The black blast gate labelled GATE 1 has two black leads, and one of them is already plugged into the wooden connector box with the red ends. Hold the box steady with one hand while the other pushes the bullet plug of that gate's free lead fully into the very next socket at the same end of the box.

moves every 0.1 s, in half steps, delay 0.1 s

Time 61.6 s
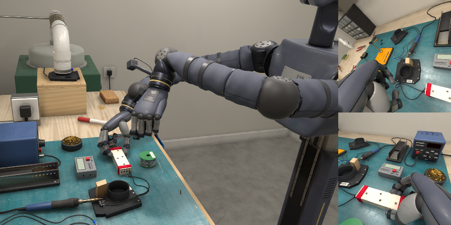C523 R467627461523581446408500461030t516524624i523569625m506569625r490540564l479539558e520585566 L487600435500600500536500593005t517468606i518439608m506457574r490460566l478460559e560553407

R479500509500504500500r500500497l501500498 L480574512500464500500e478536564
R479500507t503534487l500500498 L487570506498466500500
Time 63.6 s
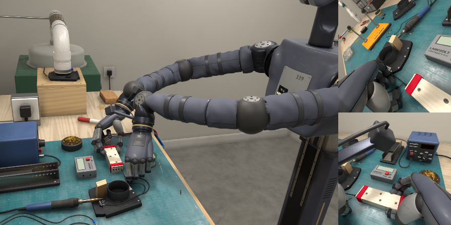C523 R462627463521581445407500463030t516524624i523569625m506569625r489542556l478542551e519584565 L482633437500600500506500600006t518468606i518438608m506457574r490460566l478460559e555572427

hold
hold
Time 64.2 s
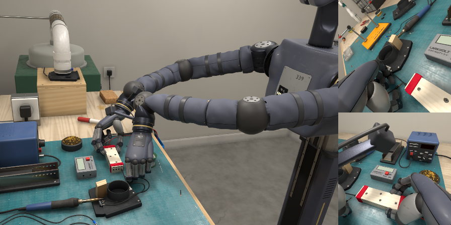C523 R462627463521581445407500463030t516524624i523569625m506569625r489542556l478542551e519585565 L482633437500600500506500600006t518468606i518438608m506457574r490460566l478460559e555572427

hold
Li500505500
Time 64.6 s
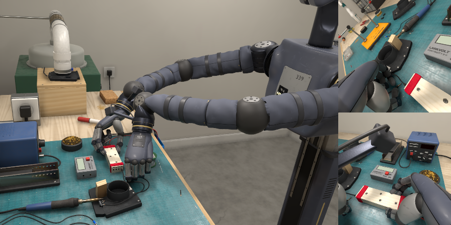C523 R462627463522581445407500463030t516524624i523569625m506569625r489542556l478542551e519584565 L482633437500600500506500600000t518463607i519444608m506457574r490460566l478460559e555572427

Lt500498500i501505500
Lt500497500i501505499
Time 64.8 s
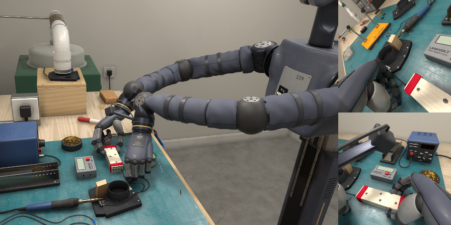C523 R462627463522581445407500463030t516524624i523569625m506569625r489542556l478542551e519584565 L482633437500600500506500600000t518463607i519446608m506457574r490460566l478460559e555572427

L500502500t500499499i500501499
Lt500496497i500504497m500500499r500500499l501500499
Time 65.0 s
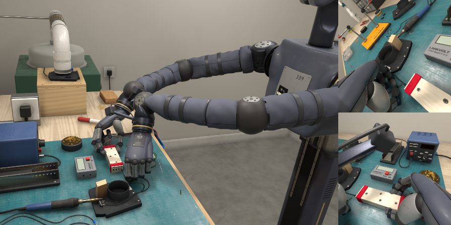C523 R462627463521581445407500463030t515524624i523569625m506569625r490543556l478542551e519584565 L482633437500600500506500600000t518463607i519448609m506457574r490460566l478460559e555572427

Lt500495497i500505497m500500497r500500497l501500498
Ll501500497
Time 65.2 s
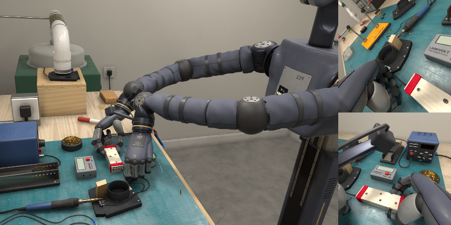C523 R462627463521581445407500463030t515524624i523569625m506569625r490543556l478542551e519585565 L482633437500600500506500600000t517463606i519448608m506457573r490460565l479460559e555572427

Lm500500497r500500497
Lt501494497i501506497m500500497r500500497l500500498
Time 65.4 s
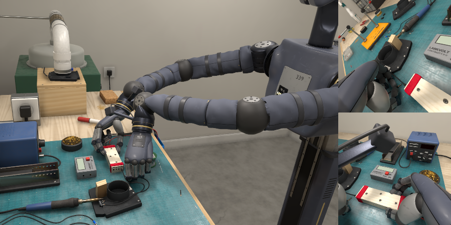C523 R462627463521581445407500463030t515524624i523569625m506569625r490543556l478542551e519585565 L482633437500600500506500600000t517463606i519448608m506457571r490460563l479460557e555572427

Lt501493497m500500497l500500498
L502500500i502507496m500500497r500500497l500500498
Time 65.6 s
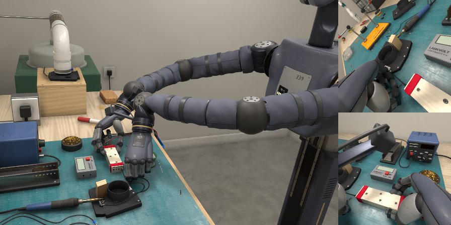C523 R462627463521581445407500463030t515524624i523569625m506569625r490543556l478542551e519585565 L482633437500600500506500600000t517463606i519448608m506456570r490460562l479460556e555572427

L502496500t501492496r500499498l500499498
L502490500502502498500i501508495l500499499
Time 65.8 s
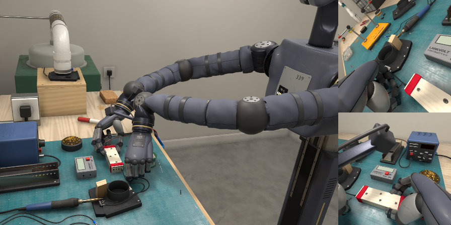C523 R462627463521581445407500463030t515524624i523569625m506569625r490543556l478542551e519585565 L482633437500600500506500600000t518462607i520448608m507456568r490460560l479460555e555572427

L500484498502510498500t501491495i499508495r500499500
L499482496504520497500t501490495
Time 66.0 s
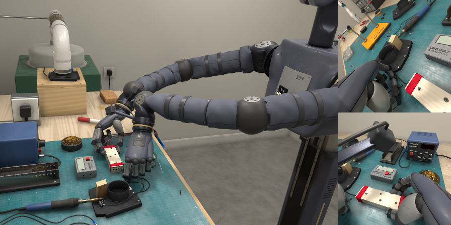C523 R462627463521581445407500463030t515524624i523569625m506569625r490543556l478542551e519585565 L482632437500600501506499600000t518462607i522448608m506456567r490459559l478459554e555572426

L497486496507526495500t501490494i500509494
L496488497507530495500
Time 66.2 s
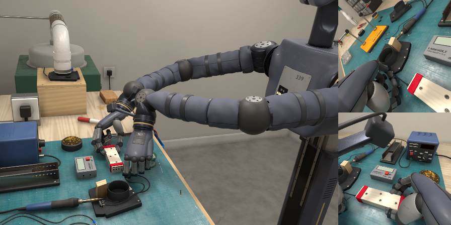C523 R462627463521581445407500463030t515524624i523569625m506569625r490543556l478542551e519584565 L482630437502600503516497599000t518462607i521448608m506456567r490459559l478459554e556570422

L494488497509532495500t502489494i501511493
L493490495509534495500t502488493i503511492
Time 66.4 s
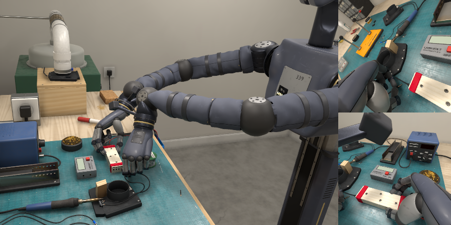C523 R462627463521581445407500463030t515524624i523569625m506569625r490543556l478542551e519584565 L482629436504600504525495597000t517462607i519448608m507456567r490459560l478459554e556570420

L493492495509534495500
L493494495509532495500t502486492i503513491m500499499r500499499
